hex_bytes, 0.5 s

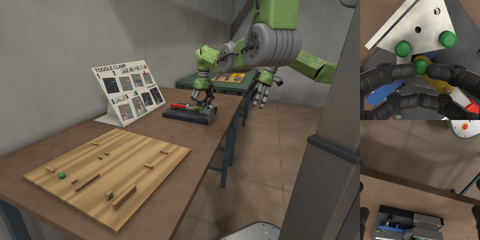R 370 280 930, -35 94 1, -2 0 -100, 126, tips 18 -74 147, 18 74 147, -18 74 147, -18 -74 147. L 119 324 975, 0 100 0, -93 0 -36, 10, tips 19 13 131, 18 -12 132, -18 -6 131, -18 5 131. Base. Camera 391, 0 39 92, 100 -1 0

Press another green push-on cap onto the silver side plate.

800800800800800800000800800800800800800800800800800800800800800800800800800D6880089981980075282880071F82E8008EE82E800800800
